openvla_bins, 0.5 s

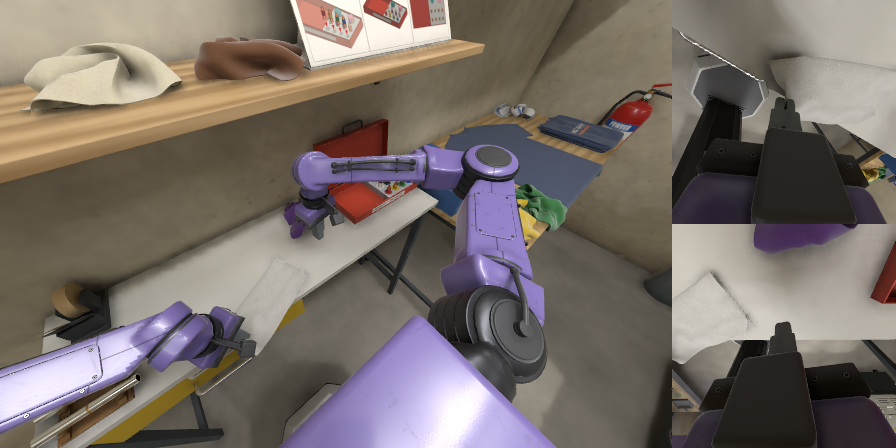R -51 27 632, 0 67 74, 67 -55 50, 0. L -218 260 515, 12 46 88, 40 -83 38, 2. Base. Head -38 48. Camera 583, 0 -67 -74

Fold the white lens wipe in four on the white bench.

128 128 127 128 128 128 0 128 128 127 128 128 128 0 128 128 128 128 128
